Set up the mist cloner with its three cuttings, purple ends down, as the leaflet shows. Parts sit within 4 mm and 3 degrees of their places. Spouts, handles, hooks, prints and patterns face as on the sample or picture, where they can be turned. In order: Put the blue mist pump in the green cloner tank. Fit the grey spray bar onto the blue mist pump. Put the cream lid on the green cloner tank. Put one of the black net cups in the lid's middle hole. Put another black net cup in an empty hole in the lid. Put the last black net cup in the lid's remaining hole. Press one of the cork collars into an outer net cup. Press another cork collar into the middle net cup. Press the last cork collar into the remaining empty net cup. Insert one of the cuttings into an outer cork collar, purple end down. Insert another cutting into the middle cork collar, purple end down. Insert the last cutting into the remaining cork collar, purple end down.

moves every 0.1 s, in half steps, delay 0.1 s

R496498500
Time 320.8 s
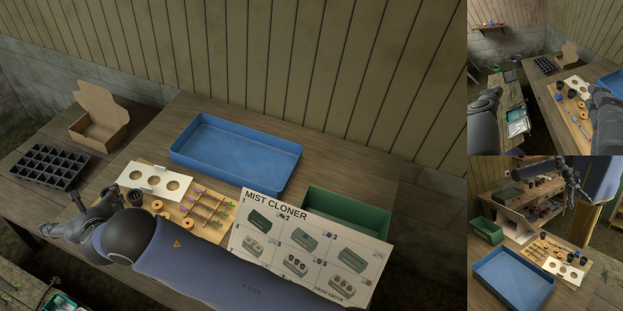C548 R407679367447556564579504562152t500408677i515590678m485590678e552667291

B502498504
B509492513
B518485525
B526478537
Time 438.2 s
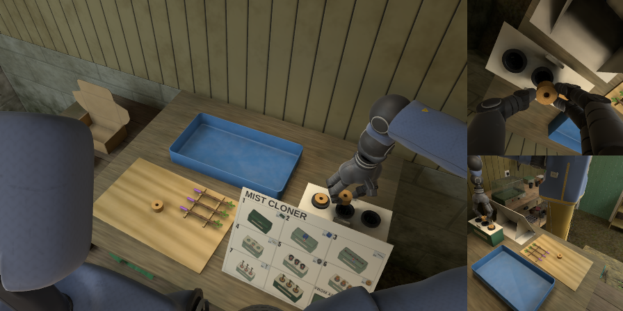C548 R586717404498599511400499491030t500474676i515526678m485526678e643610305

R504532494498500498500
R496516498
R496504498
R498498498
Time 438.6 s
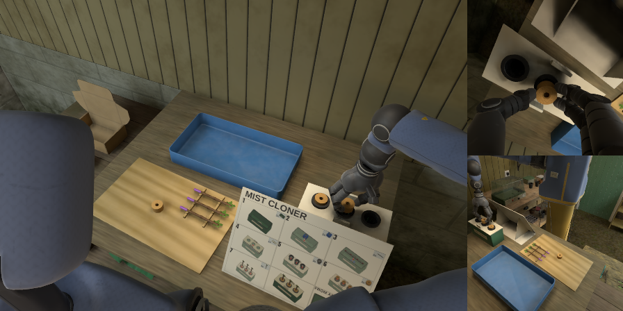C548 R586722404499599510400500491030t500474676i515526678m485526678e643611306

hold
hold
hold
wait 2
R496496498
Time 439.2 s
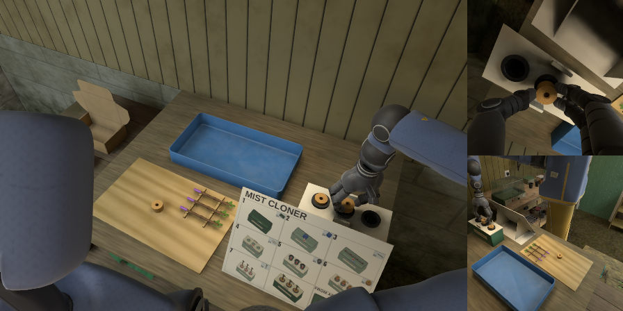C548 R586722404499599510400500491030t500474676i515526678m485526678e643612306

hold
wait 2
R496504498
R494512498
R494514498
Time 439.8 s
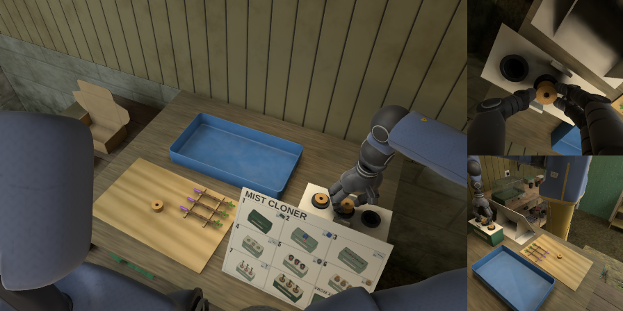C548 R586723404499599510400500491030t500474676i515526678m485526678e643612306

R496512498t500507498i500493498m500493498
Rt500502499i500498499m500498499
R498500498t500499500i500501500m500501500
Rt500498500i500503500m500503500
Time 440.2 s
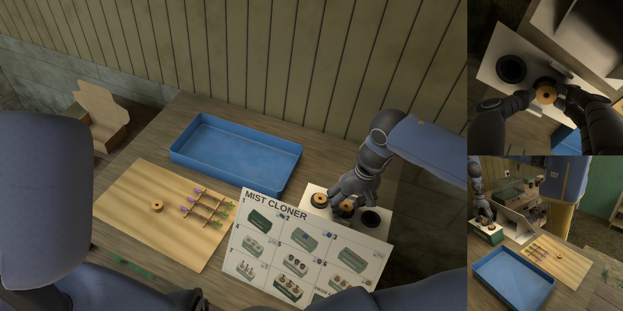C548 R586725404499599510400500491032t500472676i515526678m485527677e643613307

Rt500497500i500504500m500504500
Rt500496500i500504500m500505500
Rt500494500i500506500m500505500
hold
hold
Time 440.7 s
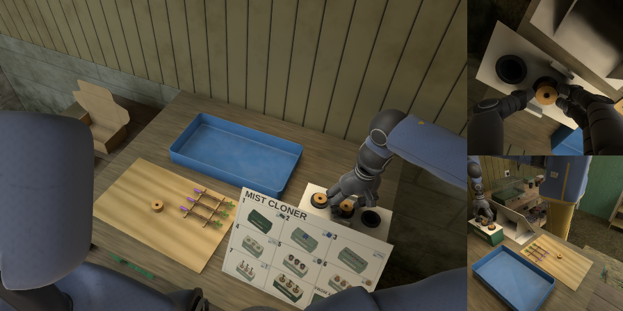C548 R586726404499599510400500491041t500468676i515531678m485532678e643613307

hold
hold
hold
R496482498500500502500
R492466498498500504500
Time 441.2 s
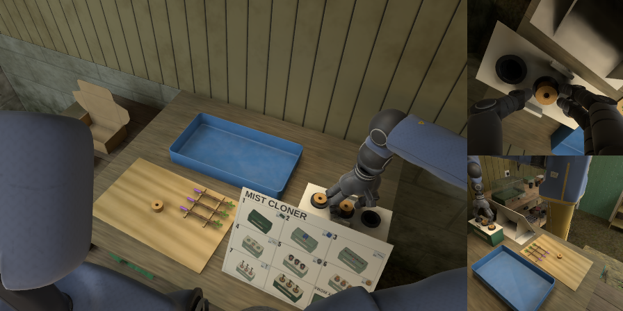C548 R586725404499599510400500491046t500465676i515534678m485534678e643613307

R482460497498498508500e501490488
R472464495499498514500
R466478494497498518500
R468494496497498518500
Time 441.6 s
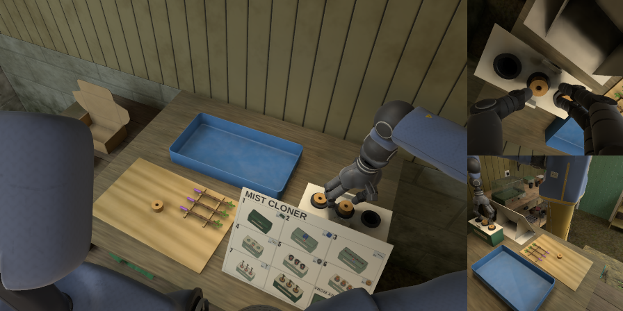C548 R581718403491599509401492490046t500465676i515534678m485534678e643611305

R476508497499498514500
R486516497500500508500
R492520496500500504500
R496520498
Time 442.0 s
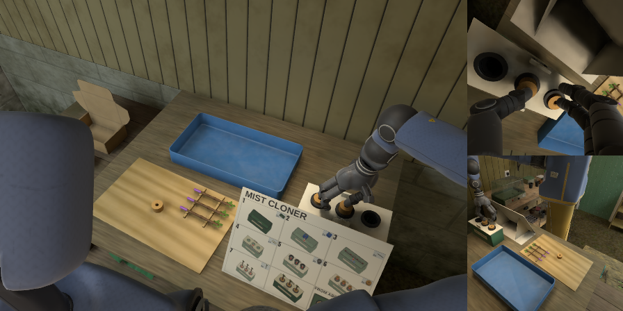C548 R577721403482598508402483489046t500466676i515534678m485534678e644614303

R498524498t500499501
R498524498t500498501
Rt500496502
Rt500495503
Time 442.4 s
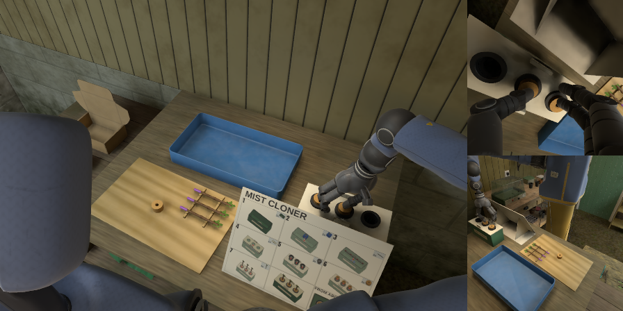C548 R577723403483598509402484489043t500468675i515534678m485534678e644615304

R494508498t500494503
R494502498t500493504
R494498498t500493503
R494496498t500493503e502496494
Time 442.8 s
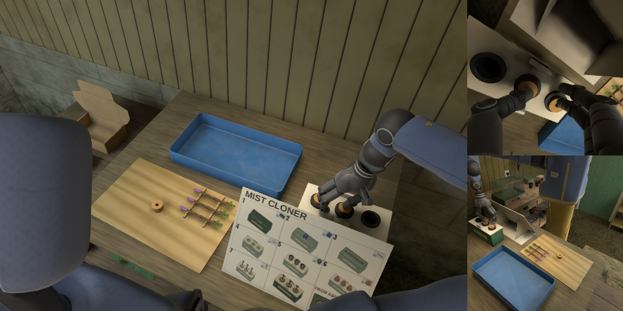C548 R577723403483598509402484489046t500466677i515534678m485534678e644615304

R496496498
R498494500
R498494498
R498492498t500498500
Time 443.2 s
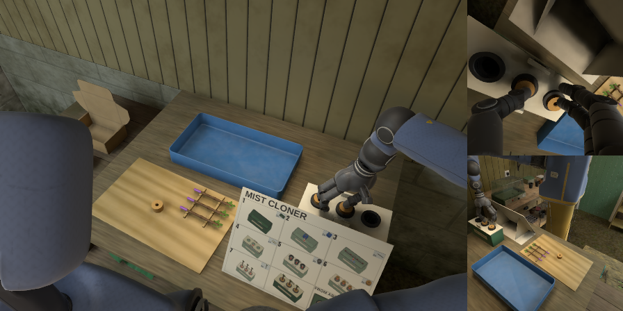C548 R577722403482598508402483489050t500461679i515534678m485534678e644613304

hold
Rt500502498
Rt500504498
hold
R498494498
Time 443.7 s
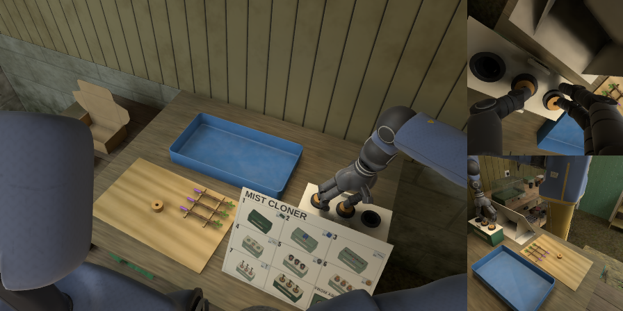C548 R577721403482598508402483489048t500464677i515534678m485534678e644613304

R498478498
R492460498t500498500i500502500m500502500
R474444501504500498500
R452434504506500496500
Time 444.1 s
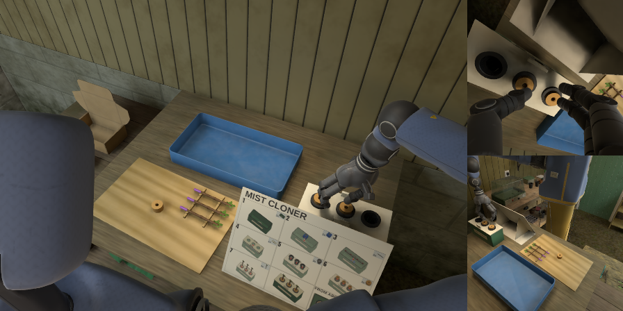C548 R576716403482598509402483489049t500463677i515535678m485534678e644612303

R426440508510500492500e488466531
R407450513513500489500e480458547
R396456511513500489500e475458559
R396456511514500491500e471458564
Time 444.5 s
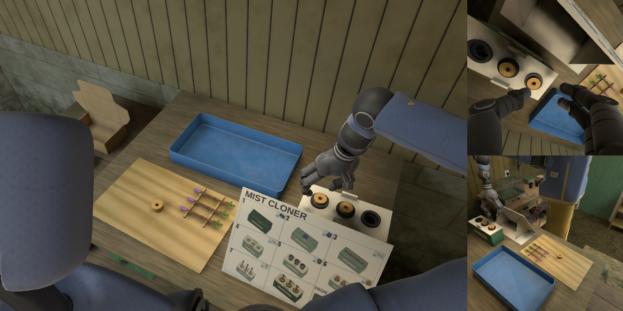C548 R559704406488598517401491488051t500462677i515536678m485535678e641605310

R398456511514500491500e465454568
R400458511514498491500e458450572
R398458511514498491500e450448579
R397460513514500493500e442446581
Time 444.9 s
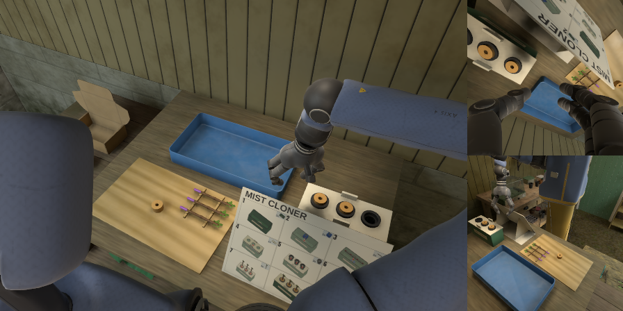C548 R535694410497596529401501487051t500462677i515536678m485535678e628589333

R394466511512500495500e434448581
R394468511510498495500e428452582
R397474513508498498500e426458578
R395482513506498502500e426468574
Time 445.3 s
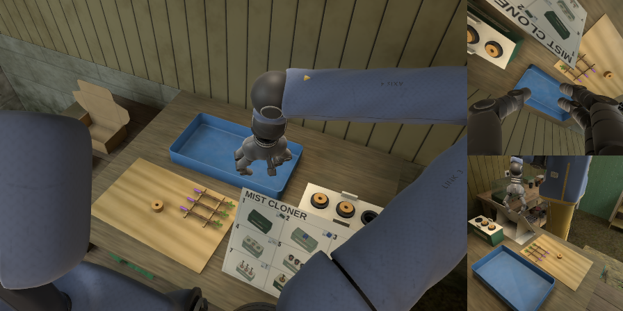C548 R515688413500594535401505487051t500462677i515536678m485536678e615579348

R395498513502496504500e430484572
R397514515500496506500e432500572
R401530515498496506500e434514573
R407544513496496504500e434526573
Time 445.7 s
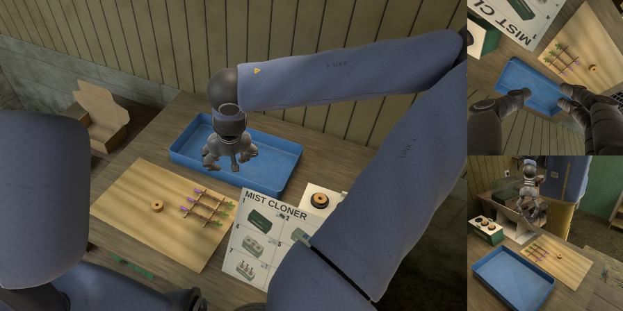C548 R493689417497593537401503485051t500462677i515536678m485536678e596573366

R410556511494496504500e432534572
R413560512494498502500e432542572
R419562512496498502500e433548567
R420568510494498502500e435554563
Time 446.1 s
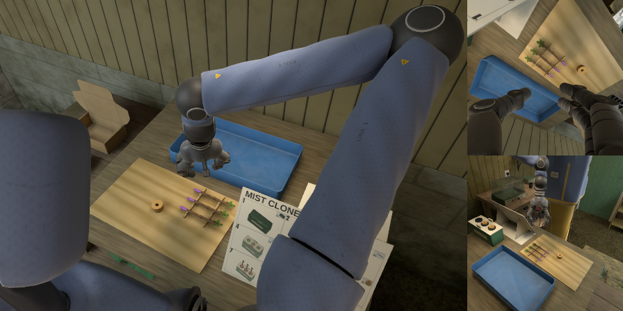C548 R473702420495595532401501483051t500462677i515536678m485536678e579578384

R422570510494498502500e435554557
R422572510494496500500
R422572510494496500500
R422572510494498502500
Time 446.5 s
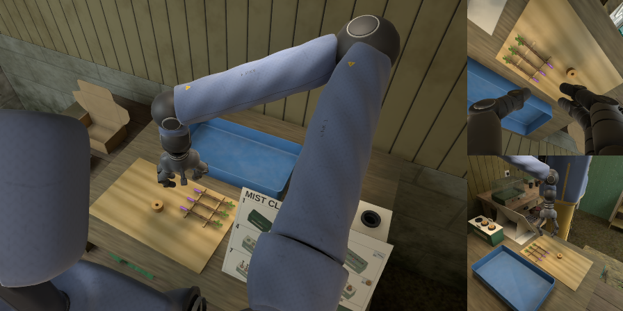C548 R457718423494596527402499481051t500462677i515536678m485536678e561589398

R424572510494498502500
R424570510494498502500e434558535
R428568510496498500500
R434562509496498500500
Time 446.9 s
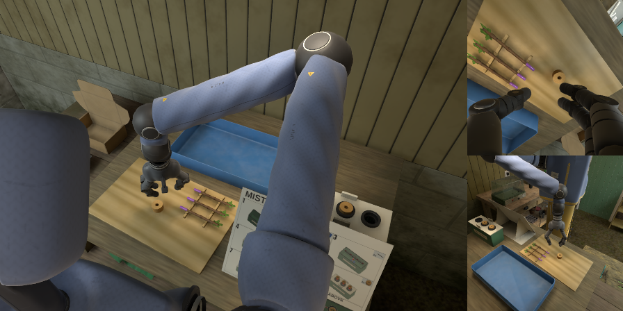C548 R440735426493597522402497480051t500462677i515536678m485536678e545602407

R450544507496498502500
R470526504
R484512501
hold
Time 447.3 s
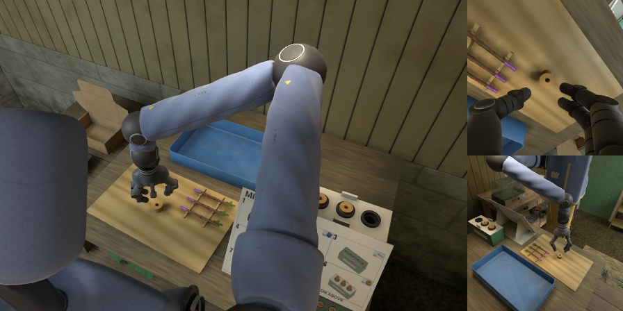C548 R431744427492598519402496479051t500462677i515536678m485536678e535611412

hold
hold
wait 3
R500500498
hold
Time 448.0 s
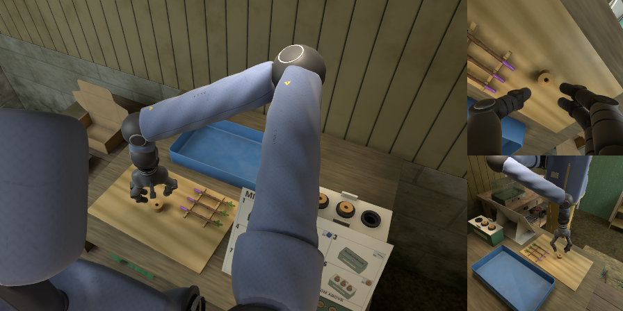C548 R431744427492598519402496479051t500462677i515536678m485536678e534612412

hold
hold
R496516498496500496500
R494534498490498493500
R494548498488498493500e470534510
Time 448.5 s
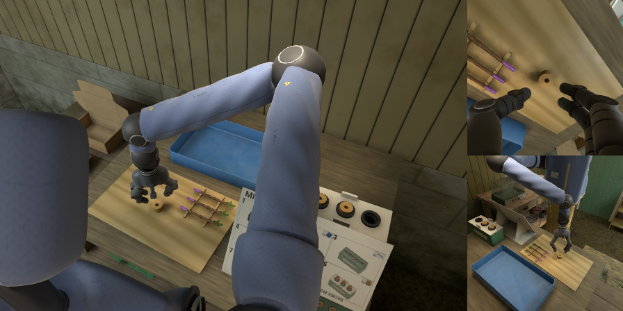C548 R431746427493598518402497479051t500462677i515536678m485536678e534613412

R496552498488500493500e470532508
R496544498492500494500
R498530498
R498512498
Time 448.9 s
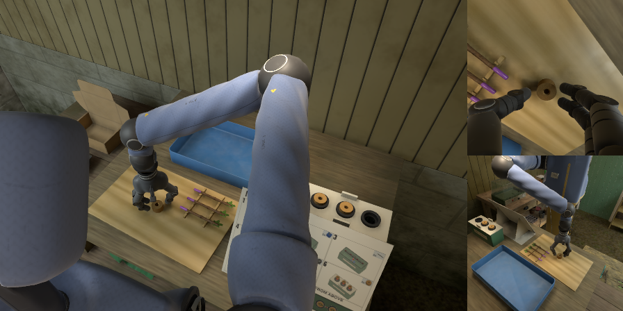C548 R430757427498600509402500478051t500462677i515536678m485536678e527621414

R498504496
hold
R498498498t500504500i500496500m500497500
Rt500512500i500488500m500489500
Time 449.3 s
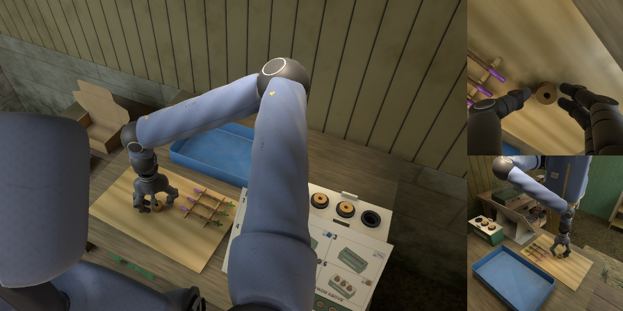C548 R430758427498600509402500478051t500462677i515536678m485536678e527621414

Rt500512500
Rt500502500i500499500m500499500
Rt500505498i500497499m500497499
Rt500509497i500494498m500493498
